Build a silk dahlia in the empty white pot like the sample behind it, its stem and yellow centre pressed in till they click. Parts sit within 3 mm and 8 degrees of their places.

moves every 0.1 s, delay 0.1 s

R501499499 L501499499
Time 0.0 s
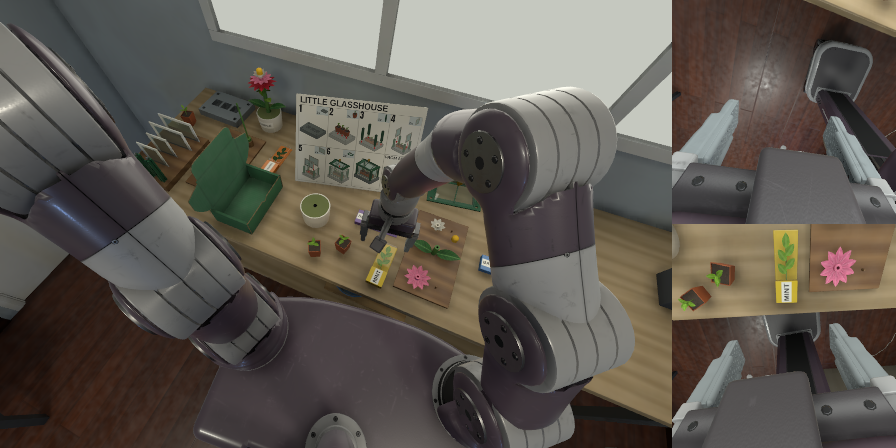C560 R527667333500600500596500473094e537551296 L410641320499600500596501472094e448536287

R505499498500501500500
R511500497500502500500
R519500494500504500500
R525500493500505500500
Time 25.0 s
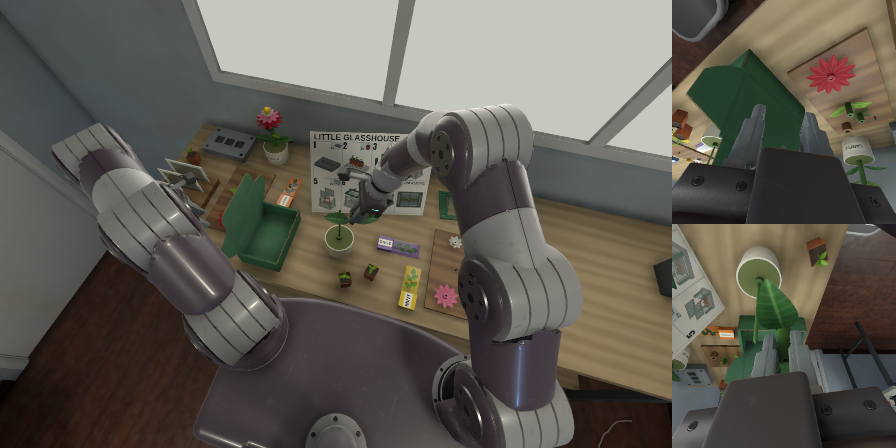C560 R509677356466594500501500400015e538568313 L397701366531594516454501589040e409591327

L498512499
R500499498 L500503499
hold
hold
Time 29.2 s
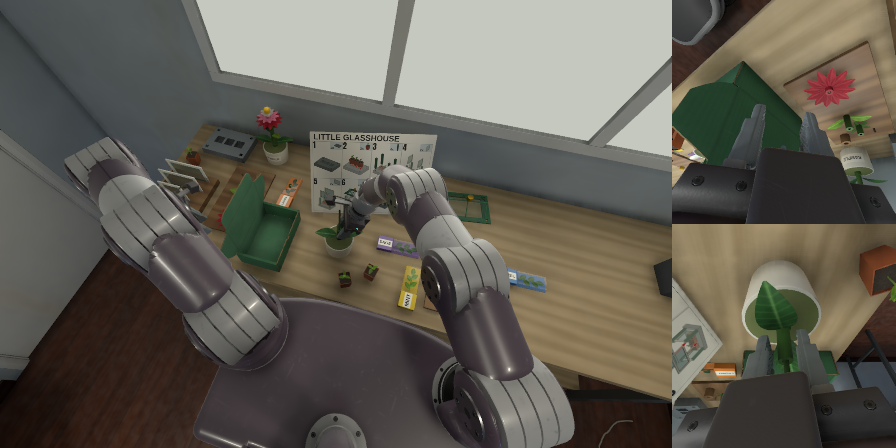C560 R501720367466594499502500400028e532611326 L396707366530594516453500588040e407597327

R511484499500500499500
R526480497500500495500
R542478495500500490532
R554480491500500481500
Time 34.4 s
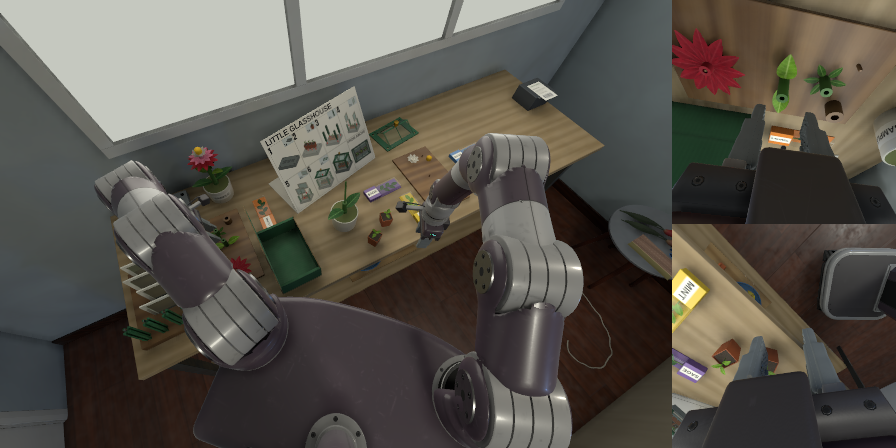C560 R561708355499600500493500400040e559588323 L397724367531594515454501589040e406613329

R553505462500508499500
R549505458500508499500
R546506454500508499500
R542506451500508499500
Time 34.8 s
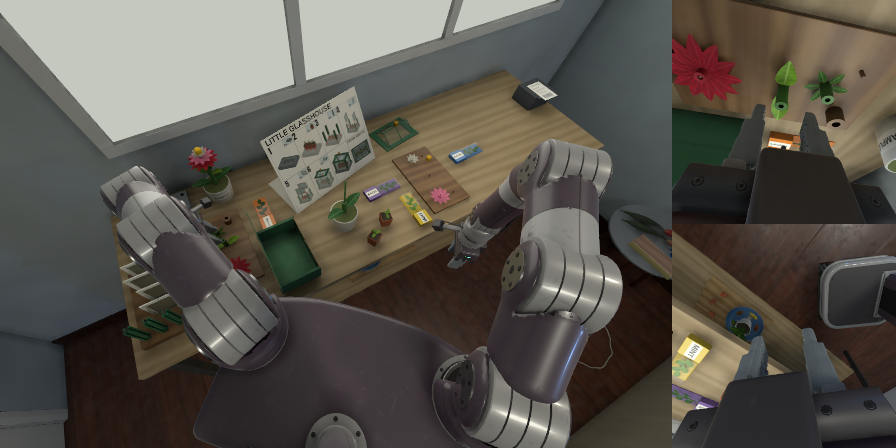C560 R586711338499600500479500402040e576587318 L396728367530594516454500589040e406617330

R539506448500507500500
R535506445500507500500
R532506444499506499500
R528506445499505499500
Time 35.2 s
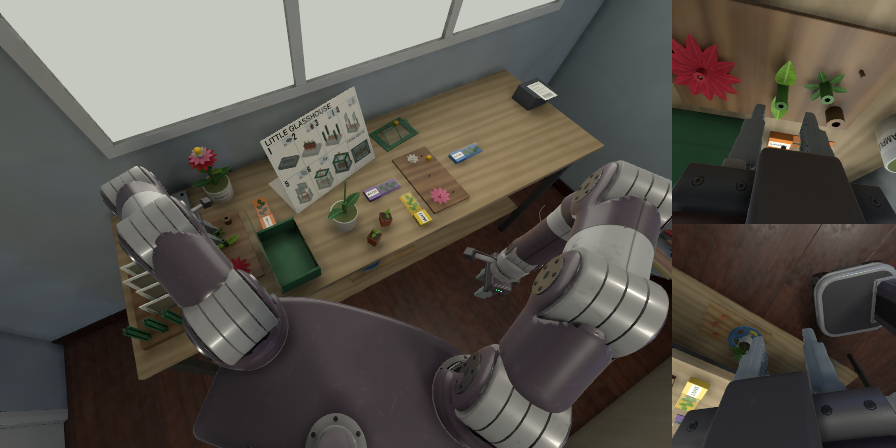C560 R601713316499600500469500405040e592587308 L396728368530594516454500589040e406617329

R522506449
R515504461500501500500
R510502474
R505501486
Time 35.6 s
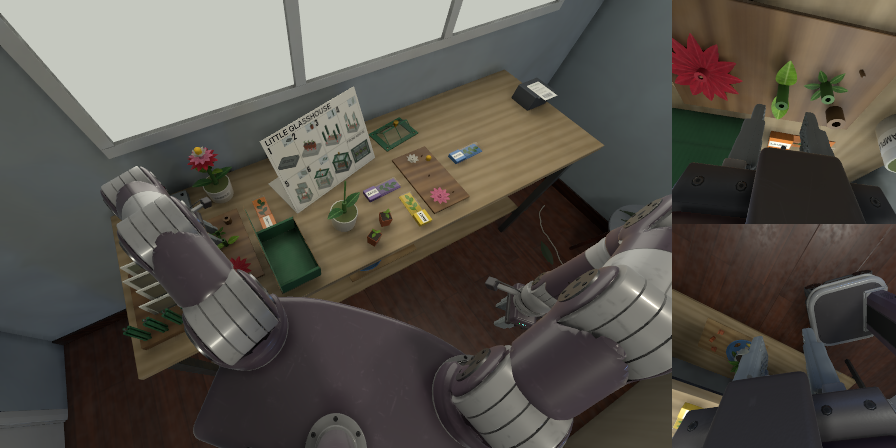C560 R610715298500600500465500406040e605588296 L396727368530594516454500589040e406617330

hold
hold
hold
hold
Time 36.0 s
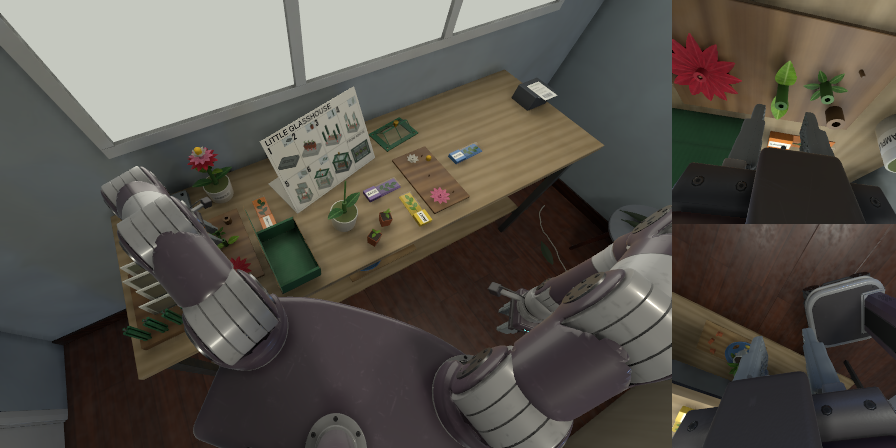C560 R611716296500600500465500406040e607588293 L396728368530594516454500589040e406617330

hold
L502504499500500500488
L504509499
L506512499
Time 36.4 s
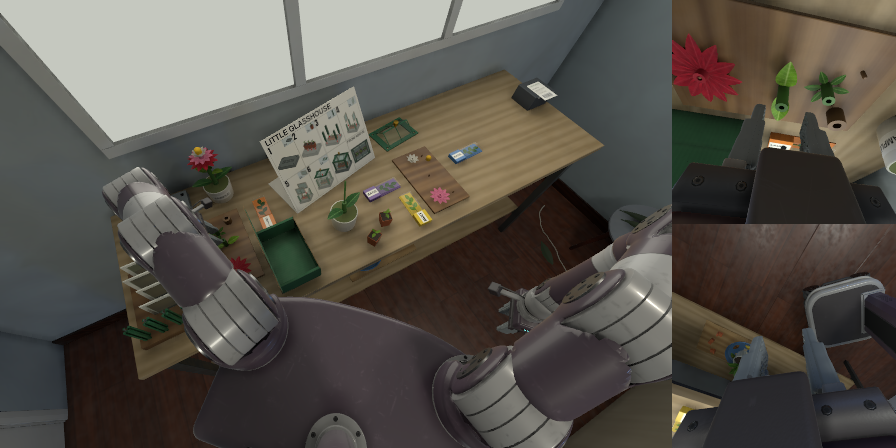C560 R611716296500600500465500406040e607588293 L397729368530594516454500589029e406617330

L506514499
L504516499
L502516499
L501512499
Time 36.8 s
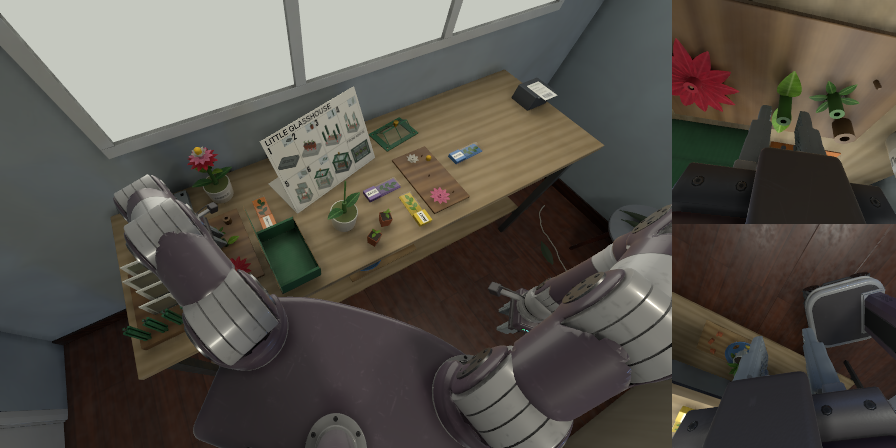C560 R611716296500600500465500406040e607588293 L398736368530594515454500589028e407623330

L500507499501500500484
hold
L500500499
hold
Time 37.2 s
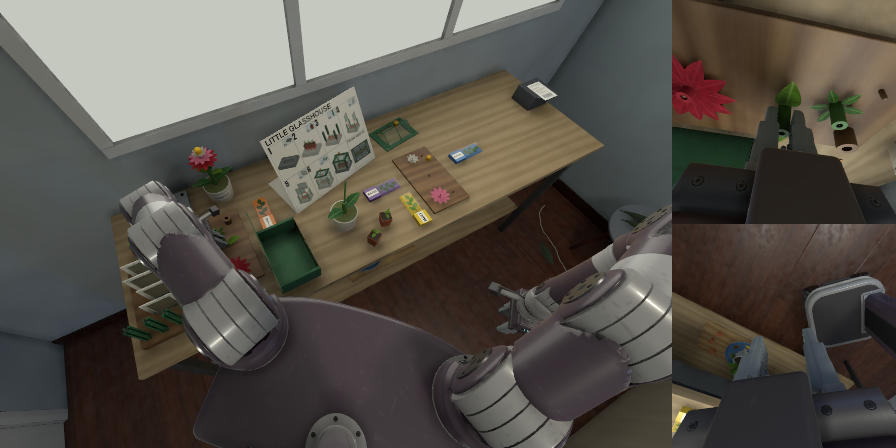C560 R611715296500600500465500406040e607588293 L399739368531594516454500589015e407627330

L500498499
L500490499500500500495
L500479499
L501465499
L502455499499501500500
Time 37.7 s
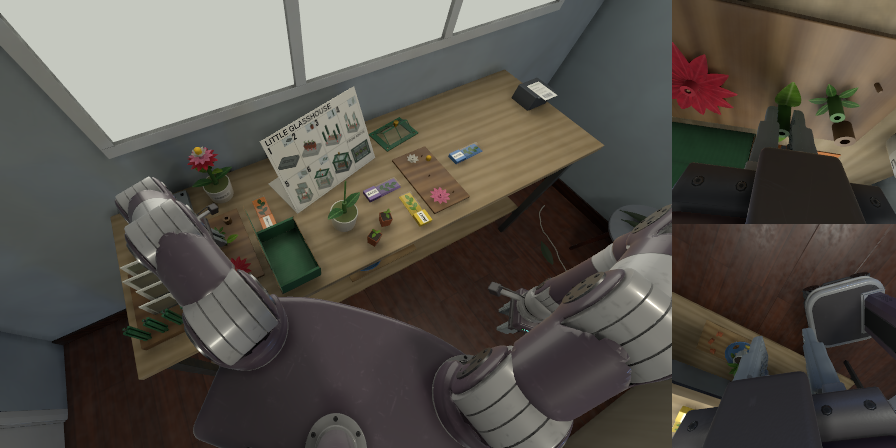C560 R611715296500600500465500406040e607588293 L398736368530594516454500589015e407623330

L506444500499503500500
L509438500500506500500
L511436500500507499500
L512435501499507499500
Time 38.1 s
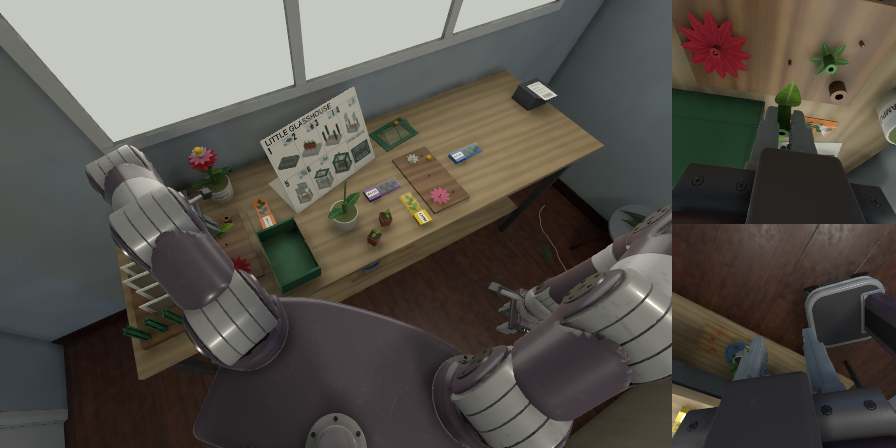C560 R611716296500600500465500406040e607588293 L400713368530594515457499590015e409601330

L513435501499508499500
L514436501499508499500
L521439502499508499500
L531446503499509499500
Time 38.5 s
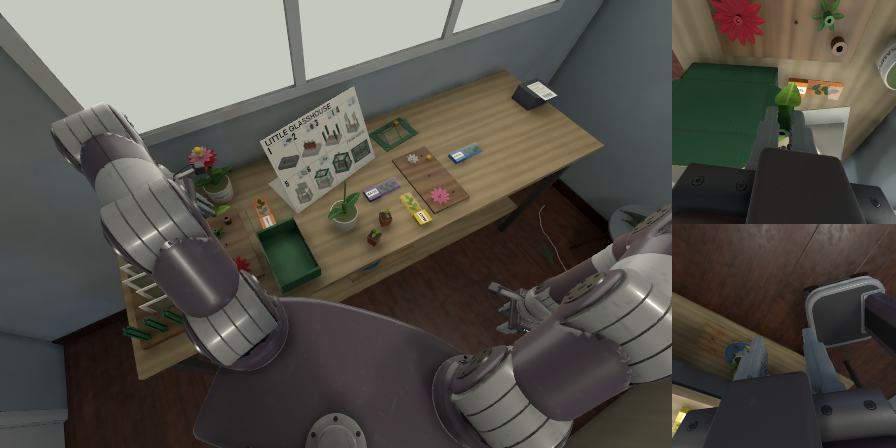C560 R611716296500600500465500406040e607588293 L406686369531594512467499594015e416579327

L545465505500509499500
L557482508500508499500
L563493509500508499500
L564498508500508499500
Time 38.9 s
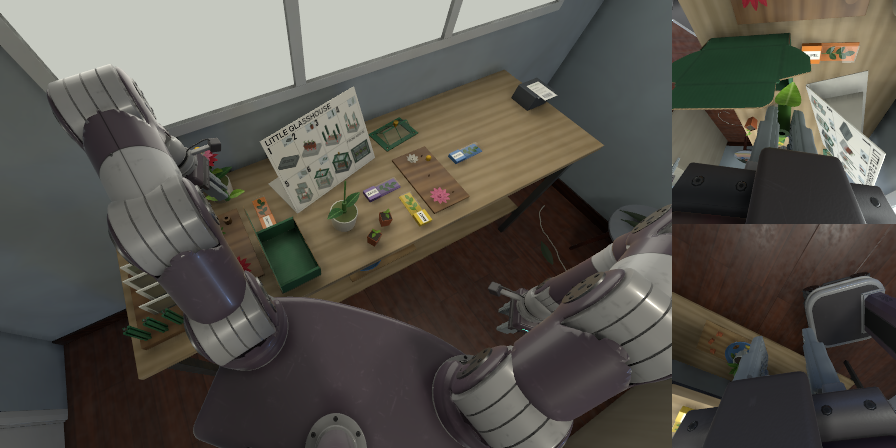C560 R611716296500600500465500406040e607588294 L423670372532594508478500598015e429566327

L564500508500507499500
L564502508500507499500
L564504509500507499500
L564507508500507499500
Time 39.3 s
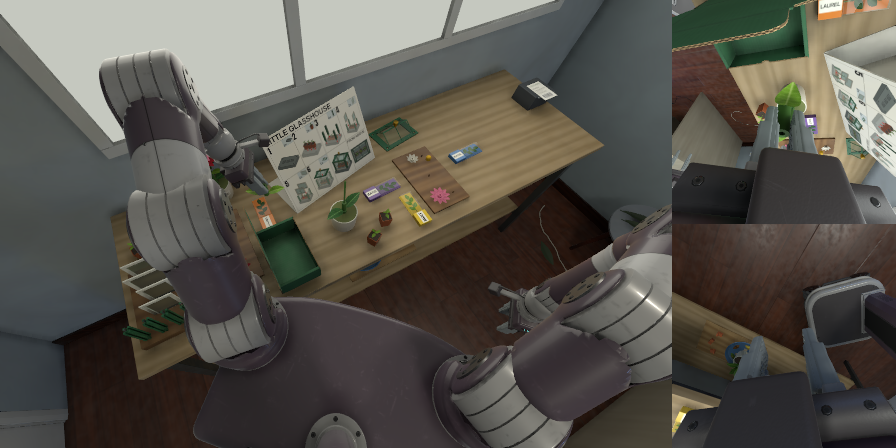C560 R611716296500600500465500406040e607588293 L450670375533594504489500599015e443563330

L564508509500507499500
L562508509500506499500
L558508508501504499500
L553508507501503499500
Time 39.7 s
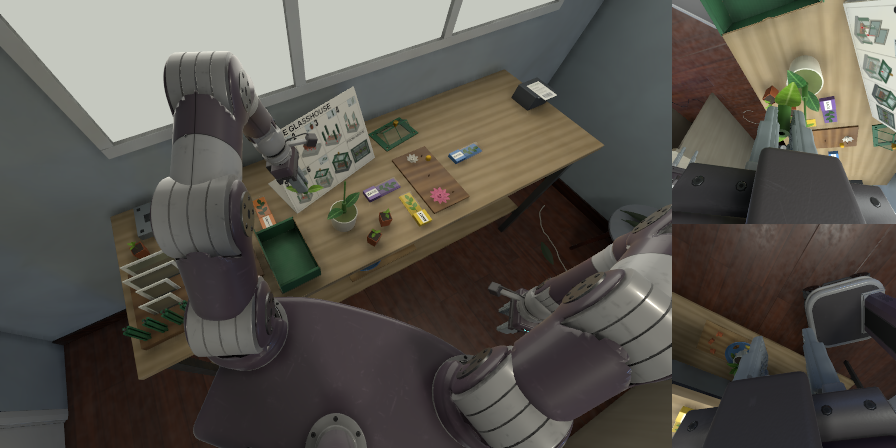C560 R611716296500600500465500406040e607588293 L477674379533594499499501600015e458566335

L541506505
L527504504
L513501502
L504499501
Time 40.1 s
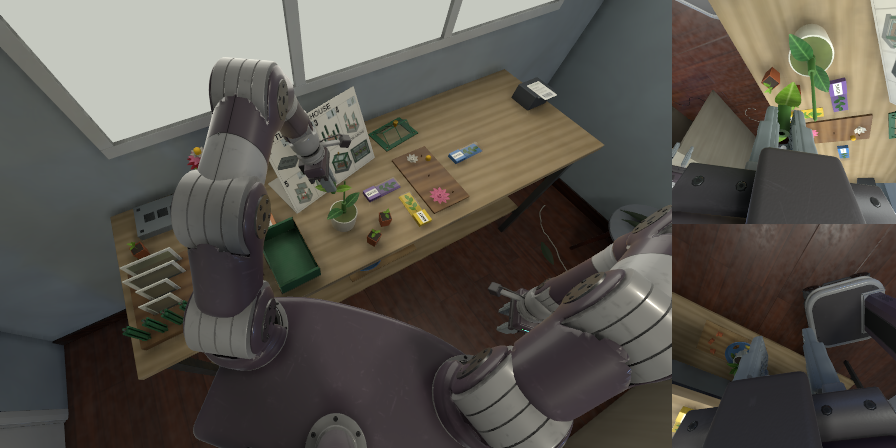C560 R610716296500600500465500406040e606588293 L495677382533594499502500600015e468570338

hold
hold
hold
hold
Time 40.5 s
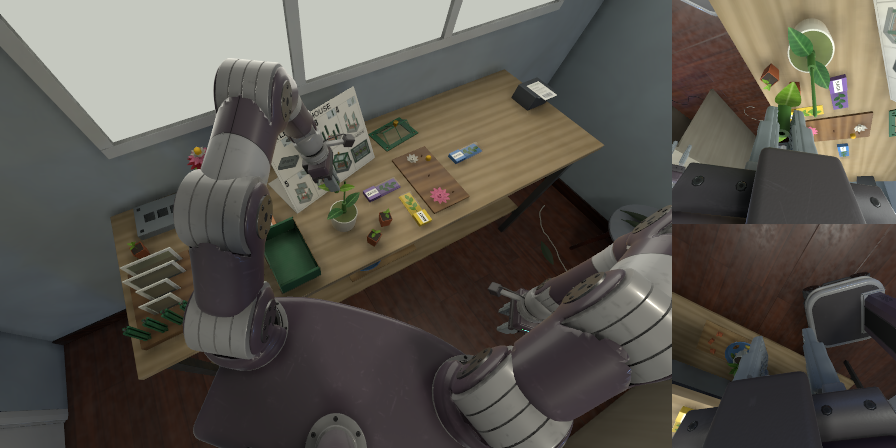C560 R611716296500600500465500406040e607588293 L496677382534594499502500600015e469570338

L498500499
hold
L498500499
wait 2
L503500505
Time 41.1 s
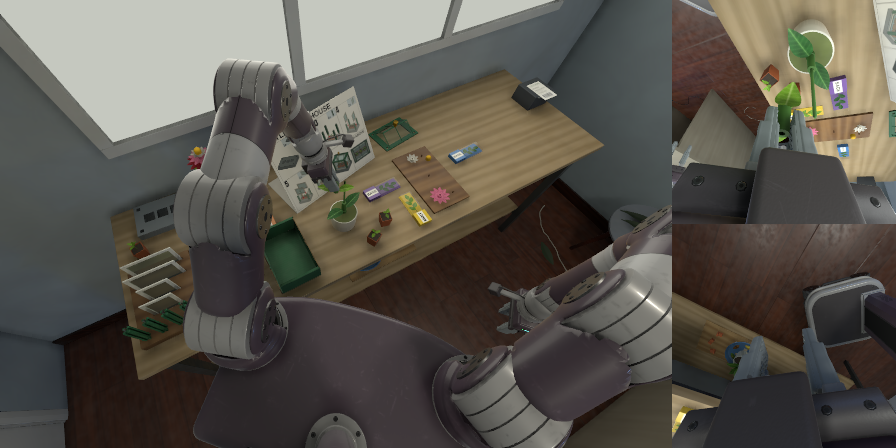C560 R611716296500600500465500406040e607588293 L496677382534594499502500600015e469571338

L507500512
L511500520
L513500523
L511501520
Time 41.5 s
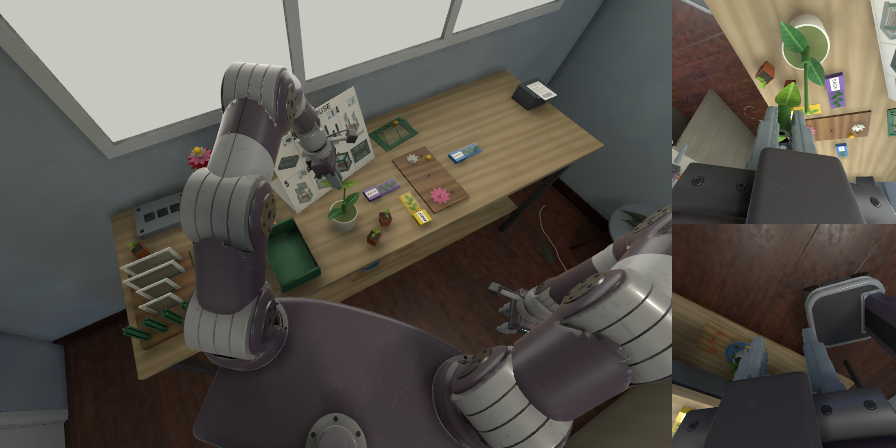C560 R611716296500600500465500406040e607588293 L499677388534594499502501600015e470574341

L508501513
L504502506
L500504501
L498506500
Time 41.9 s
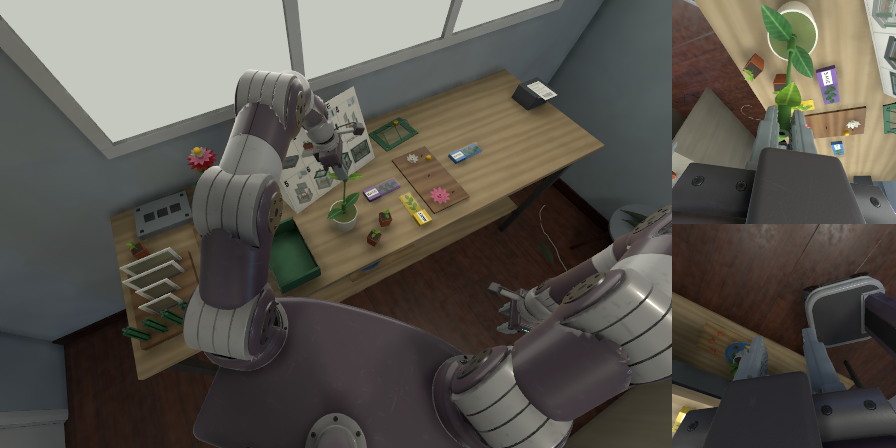C560 R610716296500600500465500406040e607588293 L503678393534594499502501600015e472578343

L498508499
hold
hold
hold
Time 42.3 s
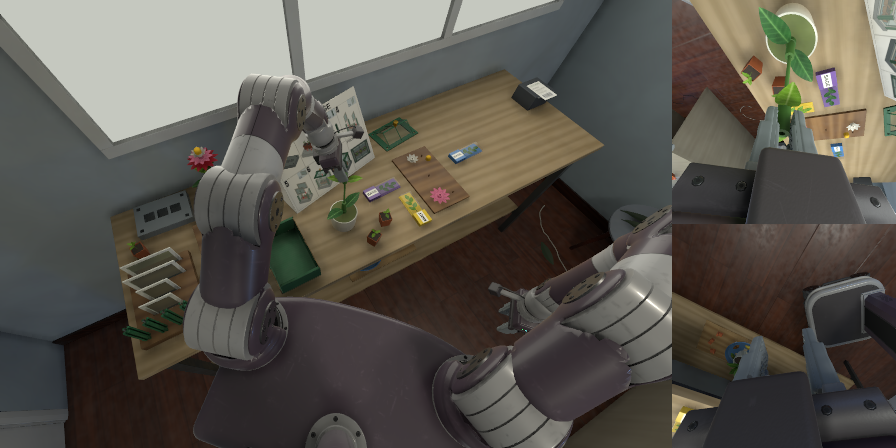C560 R611716296500600500465500406040e607588293 L503681394534594499502500600015e472580344

hold
hold
L499510499
L499523499
L499536499
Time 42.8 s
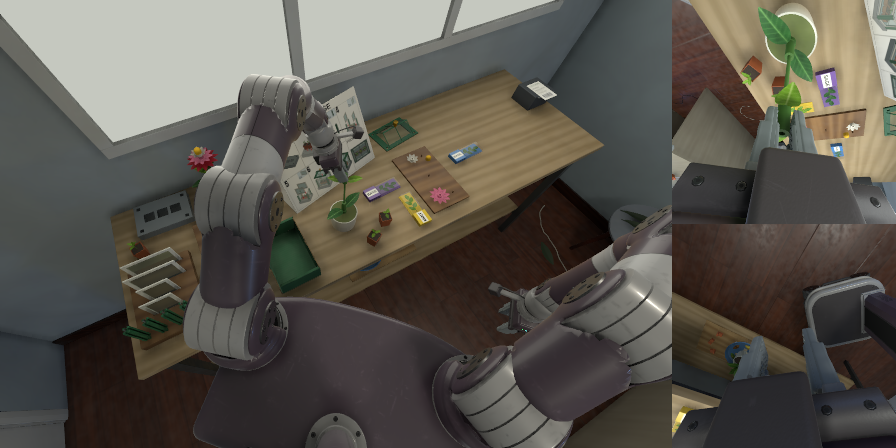C560 R611716296500600500465500406040e607588293 L503683394534594499502500600015e472581345

L499543500
L499544499
L499539499
L499529499
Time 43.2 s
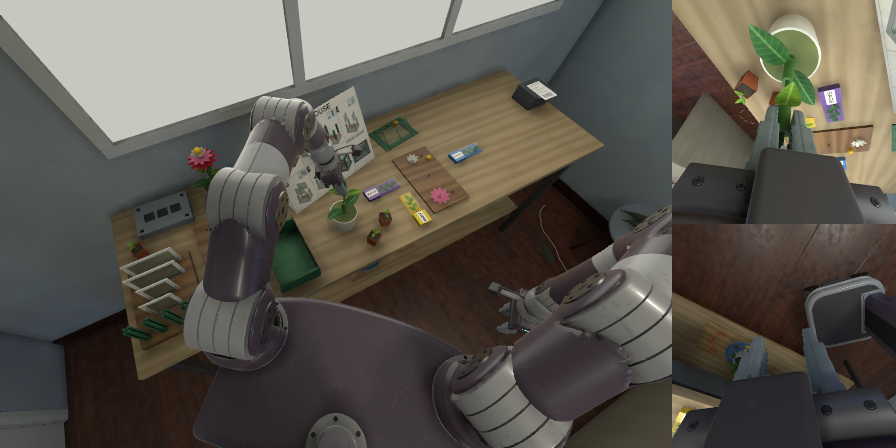C560 R611716296500600500465500406040e607588293 L503700394534594498502501600015e473595349

L499517499501500500513
L499507499
hold
hold
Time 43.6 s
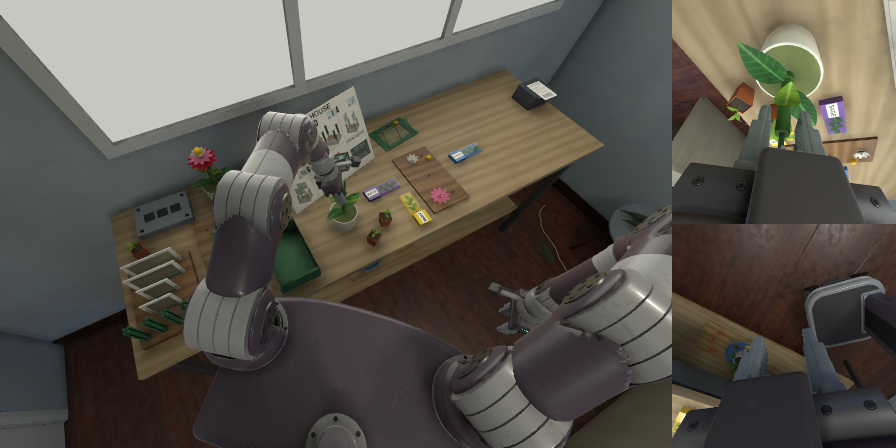C560 R611716296500600500465500406040e607588293 L503709394534594499502500600028e473602350

L498498499
L495491499
L488484499
L472481498500502501500
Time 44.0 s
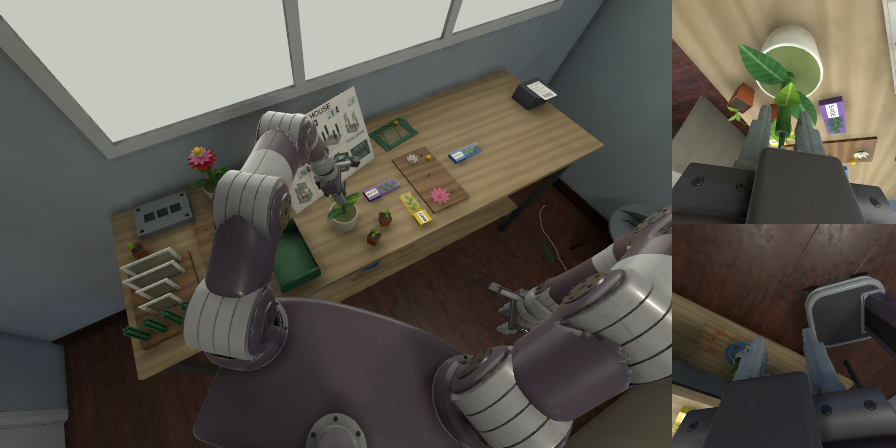C560 R610716296500600500465500406040e607588293 L502708394534594499502500600028e473601350

L456481497500504503512
L444484494500507506500
L438488492500510509500
L435489491501512511500
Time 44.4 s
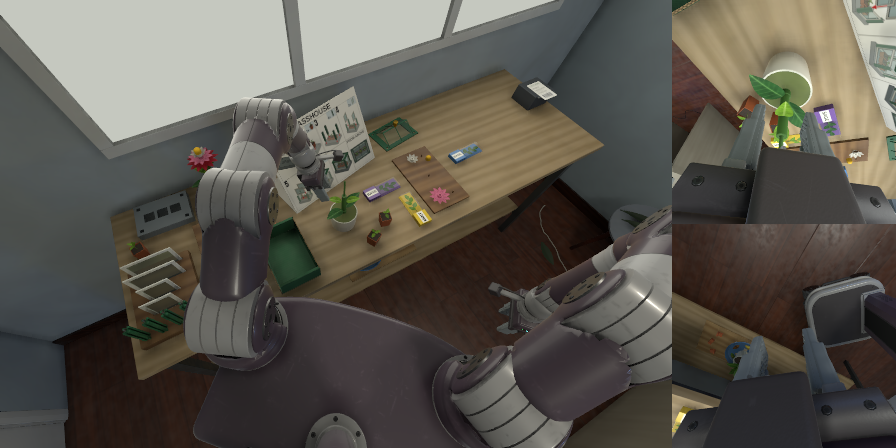C560 R610716296500600500465500406040e607588293 L486700393530595498507500600040e464593349

L434489491502513512500
L435490491502513512500
L435490491502512511500
L435491491502512510500
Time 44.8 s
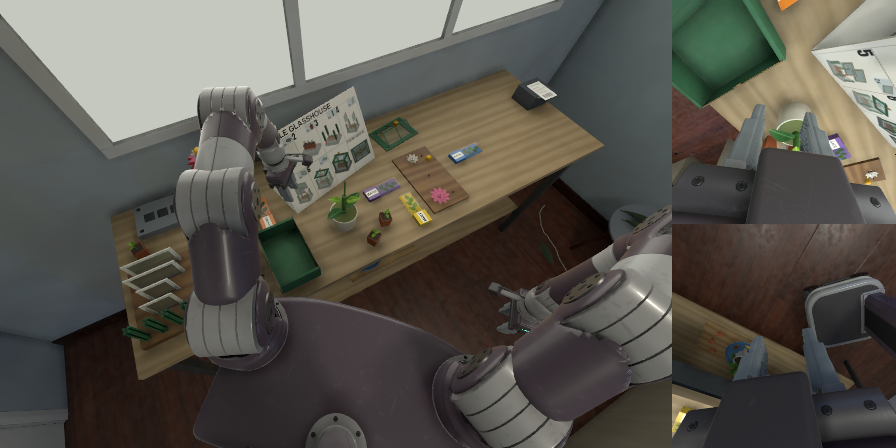C560 R611716296500600500465500406040e607588293 L458696389514599497525499597040e453586347

L435493492503512509500
L435495492502513507500
L436498491501513505500
L437502491501513502500
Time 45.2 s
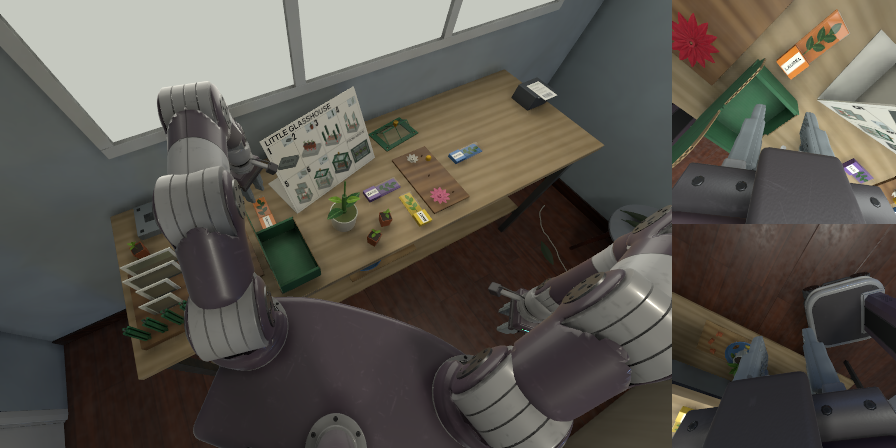C560 R611716296500600500465500406040e607588293 L431693386502600500542499591040e441583343

L438508492501513501500
L443521492500513501500
L450533493500513501500
L460545494500512501500
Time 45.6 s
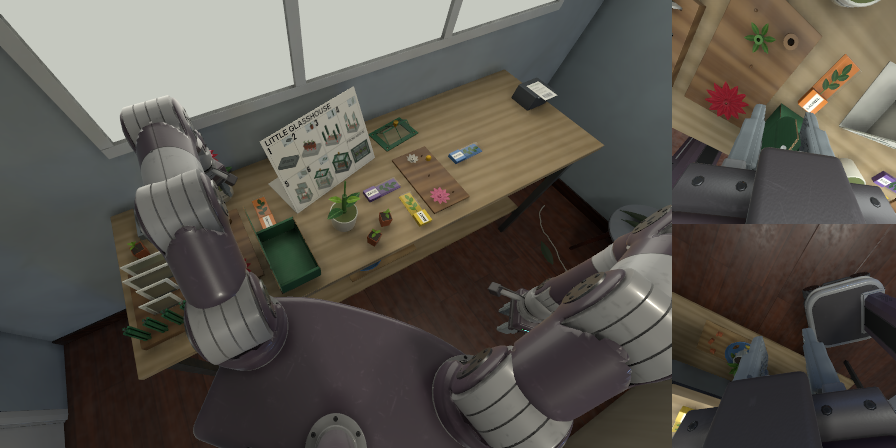C560 R611716296500600500465500406040e607588293 L406698383501600500558499581040e426590341

L469553495500511501500
L478553495501508501500
L482549496501505501500
L487537498501503501500
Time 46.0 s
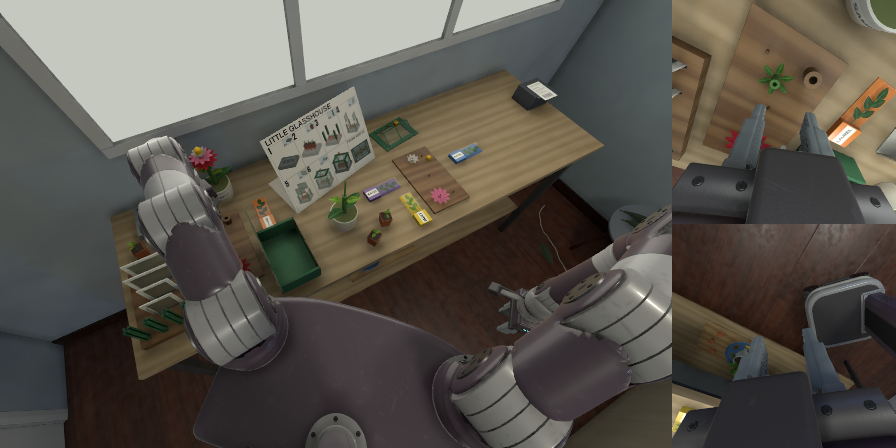C560 R611715296500600500465500406040e607588293 L392718381501600499570500571040e417611340

L492525498
L496512498
hold
hold
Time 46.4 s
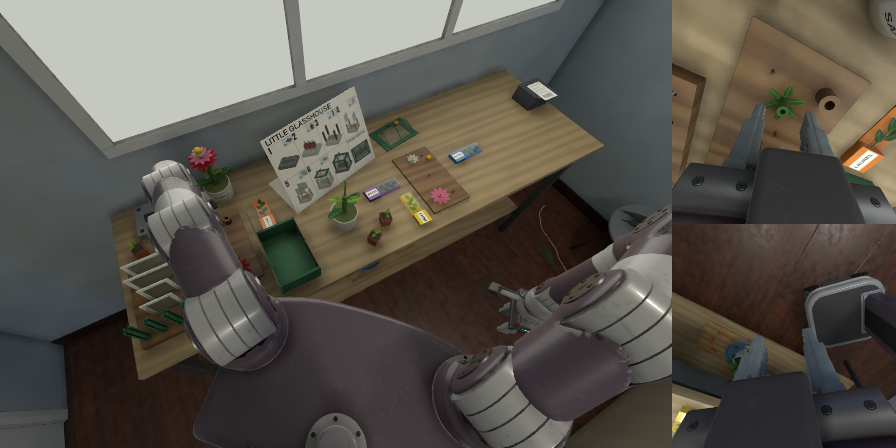C560 R611715296500600500465500406040e607588293 L388730381501600499572500569040e416625339

hold
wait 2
L501499500
hold
L501499499
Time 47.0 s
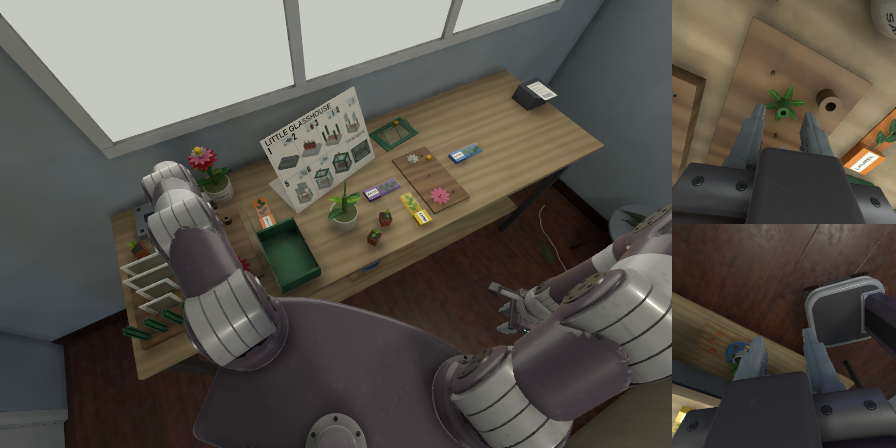C560 R611716296500600500465500406040e607588293 L388730381500600500572500569040e416625339

hold
hold
L502503498500500500488
L503508496
L504512495
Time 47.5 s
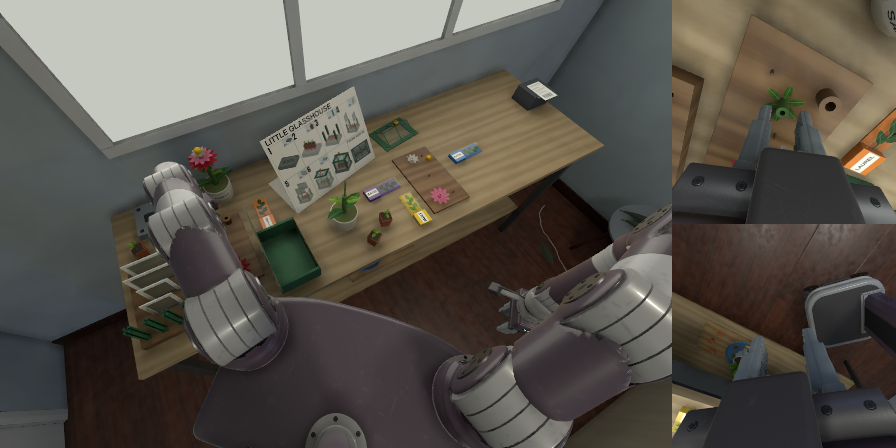C560 R611716296500600500465500406040e607588293 L389732381500600500572500569028e416625339

L503513495
L502514497
L501514499
L501511499
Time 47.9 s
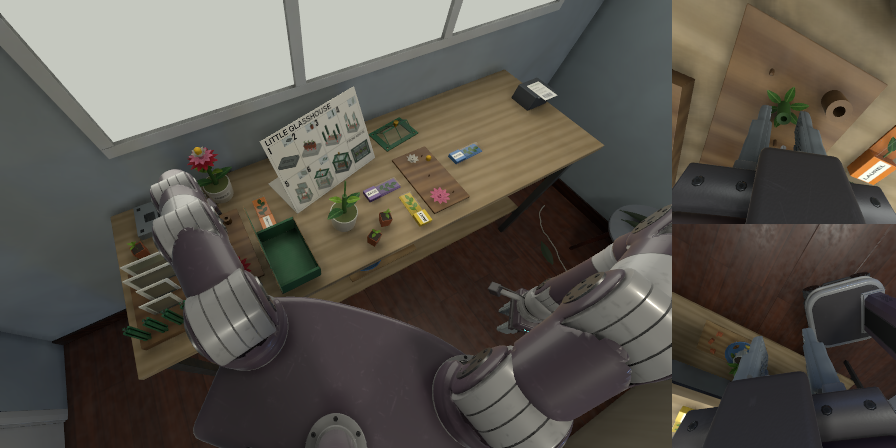C560 R611716296500600500465500406040e607588293 L389738379500600500572500569028e416631338

L500506499500500501484
L500502499
hold
hold
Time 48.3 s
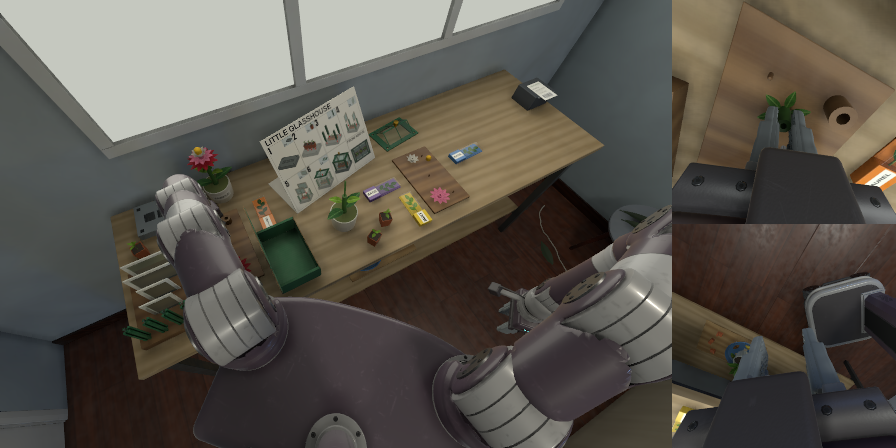C560 R611716296500600500465500406040e607588293 L389740379500600499572501569015e417635338

L500498499500500500496
L500491499
L500480499
L501467499
L503457499500498499500
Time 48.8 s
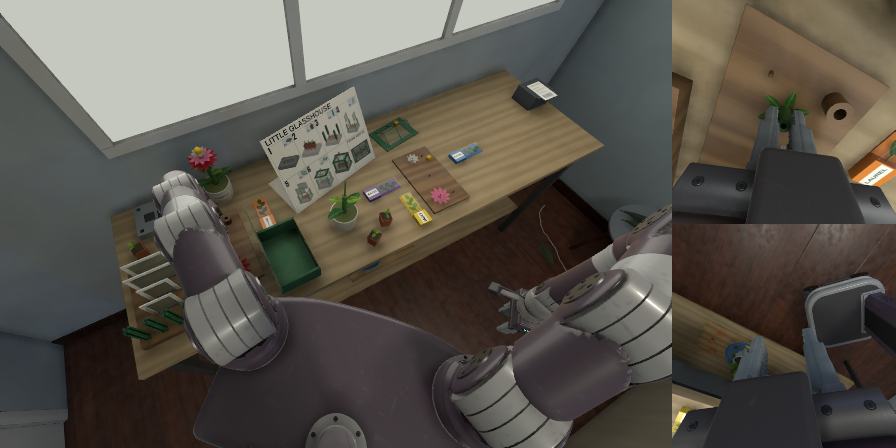C560 R611715296500600500465500406040e607588293 L390737379499600500572501569015e417630339

L508448499500495499500
L514442499500492500500
L520440499499490500500
L524440499499488499500
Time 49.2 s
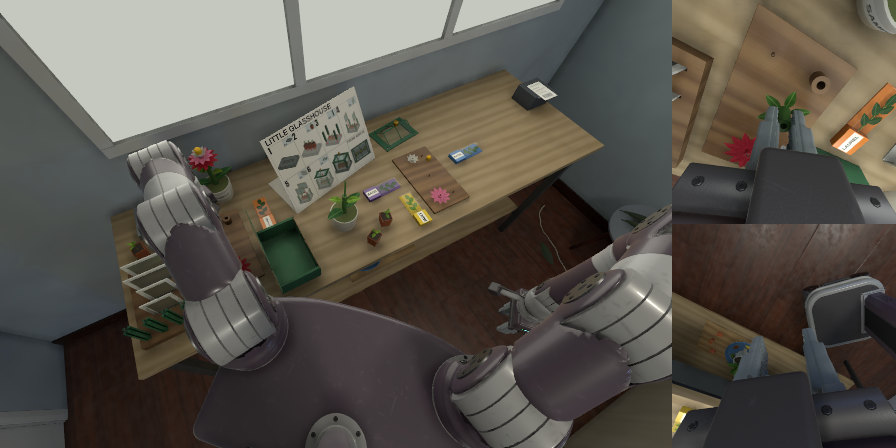C560 R611715296500600500465500406040e607588293 L393716380499600501567500574015e418607340

L528443499499488499500
L533446500499488499500
L537449500499489499500
L540451500499489499500
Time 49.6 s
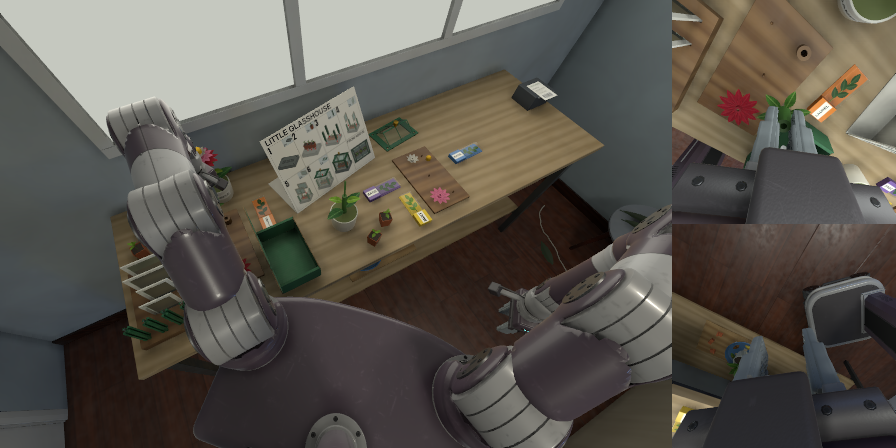C560 R611716296500600500465500406040e607588293 L404692380499600500554500584015e426584338

L545457500499488499500
L550465500500487500500
L556478500500488500500
L560489500499488499500
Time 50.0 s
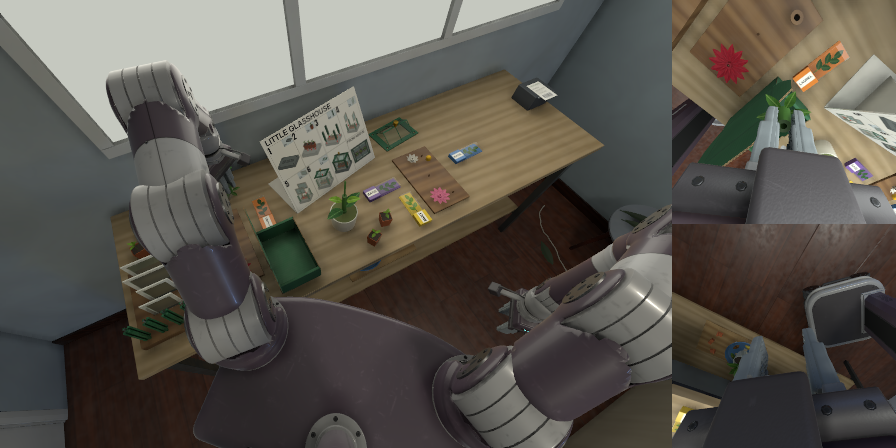C560 R611716296500600500465500406040e607588293 L420676380499600500540500591015e439568334

L562498500499488499500
L562503500500488499500
L562506500500488499500
L562507500500488499500
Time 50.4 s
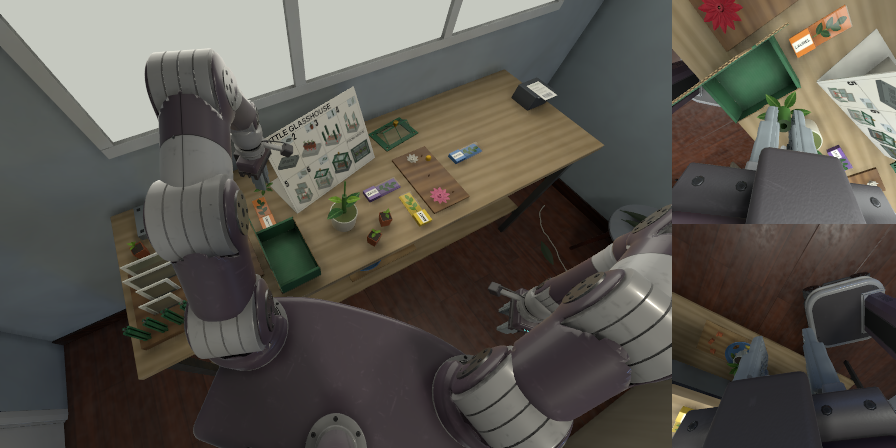C560 R611716296500600500465500406040e607588293 L449673380499600500522501598015e453565334

L562508500501489499500
L561508500501490499500
L557507500500493499500
L551506500500496499500
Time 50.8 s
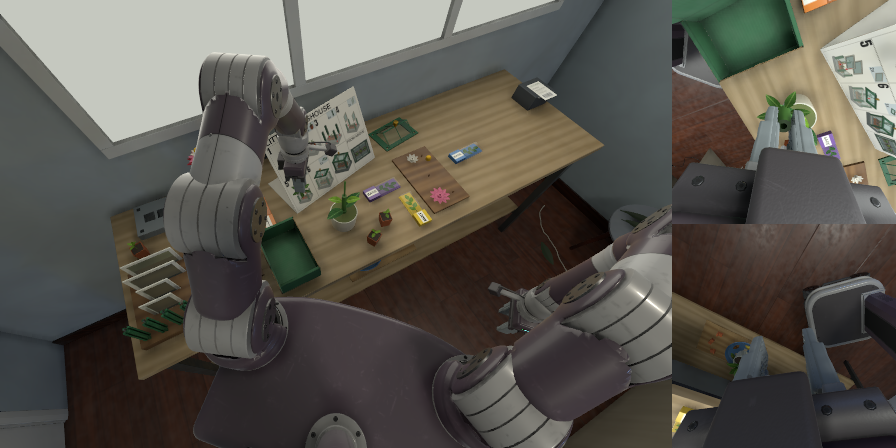C560 R611716296500600500465500406040e607588293 L475676381499600500505500600015e468567335

L539505500
L526503500
L512501499
L503500500
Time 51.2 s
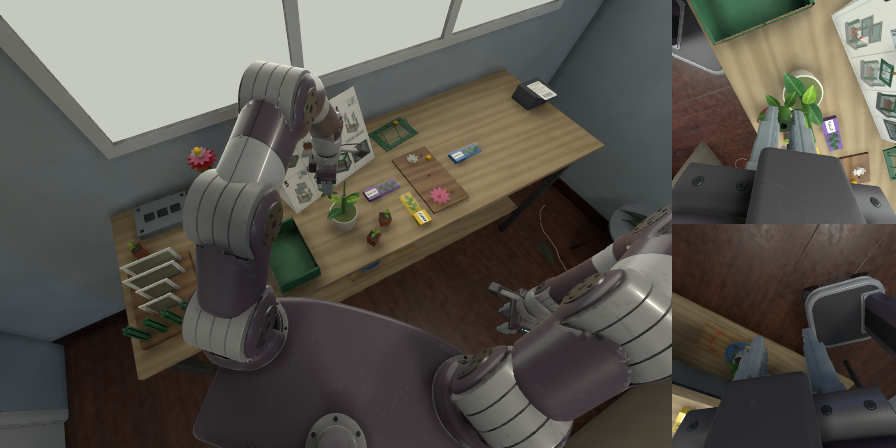C560 R610716296500600500465500406040e606588293 L492679381499600500502500600015e477571336

hold
hold
hold
hold
hold
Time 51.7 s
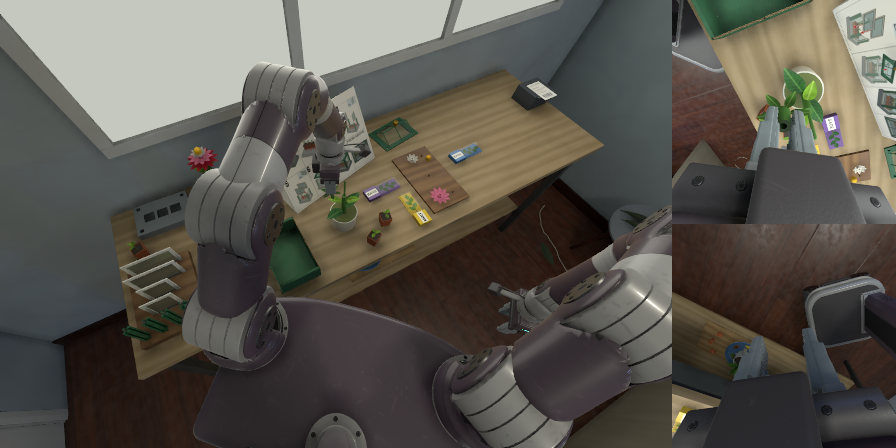C560 R611716296500600500465500406040e607588293 L493679381500600500502500600015e478571336

L498499499
hold
hold
hold
L505500506
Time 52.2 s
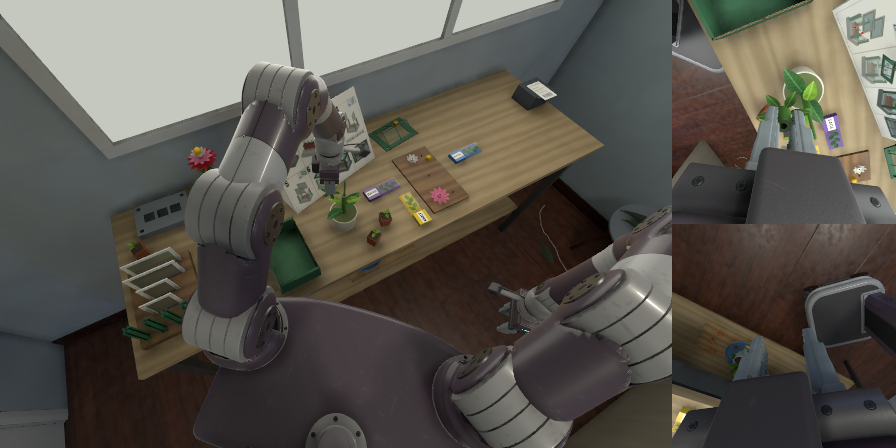C560 R611716296500600500465500406040e607588293 L493679381500600500502500600015e478571336

L511500514
L517501521
L521501525
L518501522
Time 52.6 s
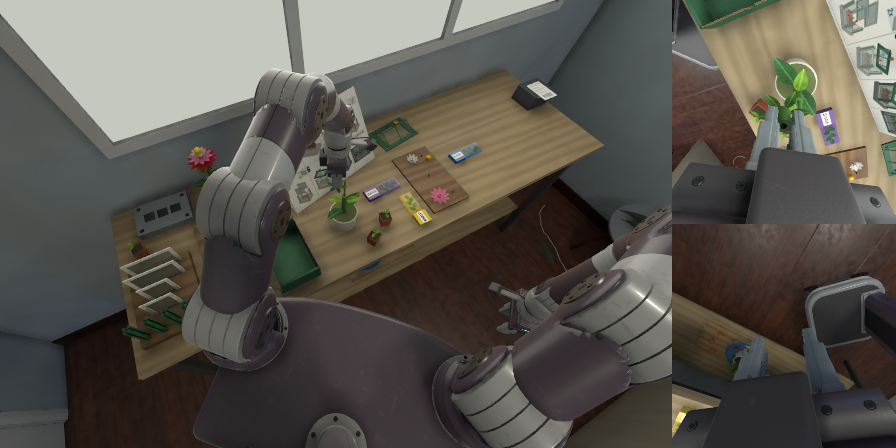C560 R611716296500600500465500406040e607588293 L499679388500600499502501600015e481575339

L513501515
L505502507
L500504501
L498507499
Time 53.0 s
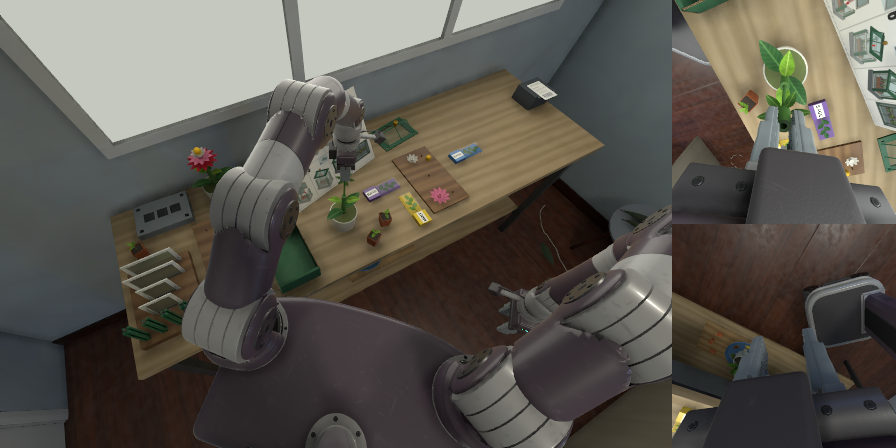C560 R610716296500600500465500406040e606588293 L503681394500600500502500600015e483581342

L499508499
hold
hold
hold
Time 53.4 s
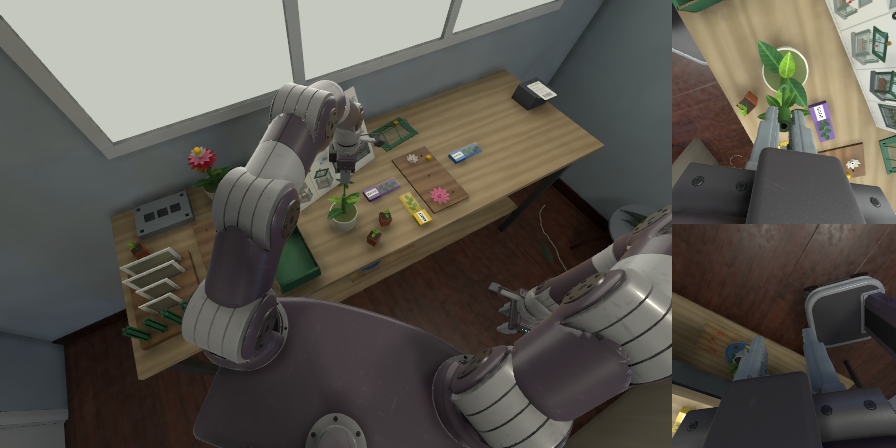C560 R610716296500600500465500406040e607588293 L504683394500600500502500600015e484583343

hold
hold
L498507499
L499515499
L499524499
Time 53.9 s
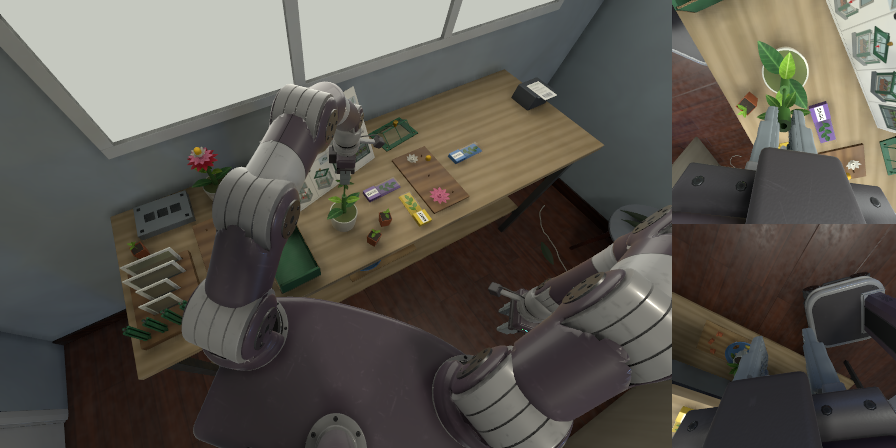C560 R610716296500600500465500406040e607588293 L503684394500600500502500600015e484584343

L499529500
L498529500
L498524499
L499516499
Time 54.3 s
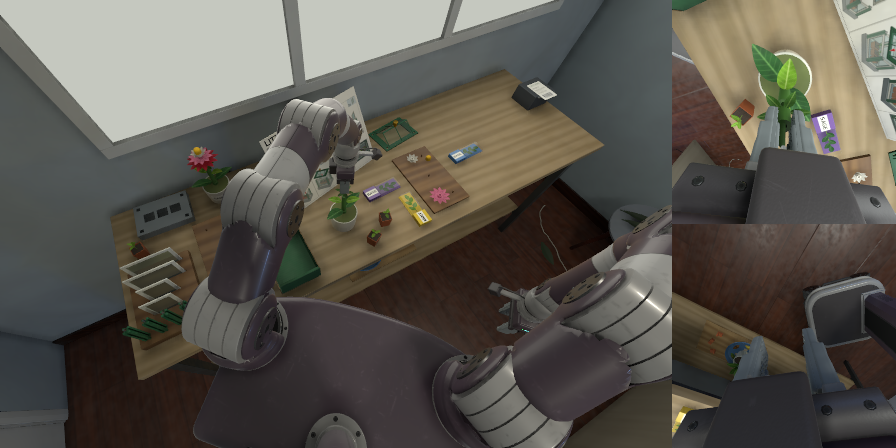C560 R610716296500600500465500406040e606588293 L503697394500600499502501600015e485593346

L499510499501500500513
hold
L499501498
hold
